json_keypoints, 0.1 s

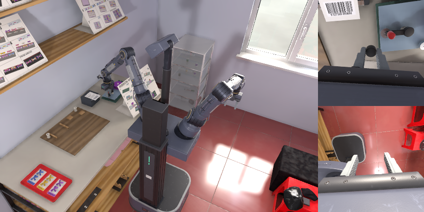R 296 -365 306, 0 0 -100, -1 -100 0, 62. L 180 622 105, 0 1 -100, 99 -13 0, 25. Base. Camera -1192 -511 1441, 69 33 -64, 46 -89 4
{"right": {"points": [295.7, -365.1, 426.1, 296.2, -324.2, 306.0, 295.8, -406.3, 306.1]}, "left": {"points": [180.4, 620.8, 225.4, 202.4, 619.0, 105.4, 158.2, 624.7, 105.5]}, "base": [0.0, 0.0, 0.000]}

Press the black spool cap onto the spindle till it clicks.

{"right": {"points": [295.7, -365.1, 426.1, 296.2, -324.0, 306.1, 295.7, -406.1, 306.1]}, "left": {"points": [234.9, 621.8, 230.8, 253.2, 620.5, 110.8, 217.8, 622.9, 110.7]}}
